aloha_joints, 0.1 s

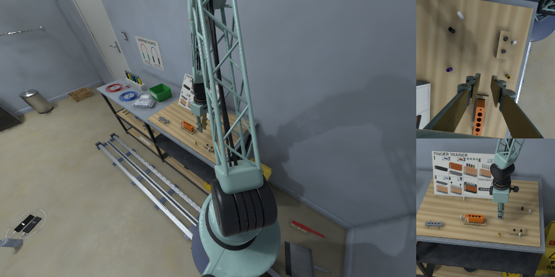R joints 41 43 123 0 15 -41, 510 -416 128, 0 0 -100, 0 100 0, 30. Torso joints 233. Base. Camera 27 148 860, 40 -52 -75, -80 -60 0
[0.714, 0.742, 2.143, -0.001, 0.256, -0.709, 0.17, 0.233, 0.000, 0.000, 0.000]

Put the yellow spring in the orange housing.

[0.693, 0.736, 2.167, -0.002, 0.238, -0.687, 0.17, 0.233, 0.000, 0.000, 0.000]
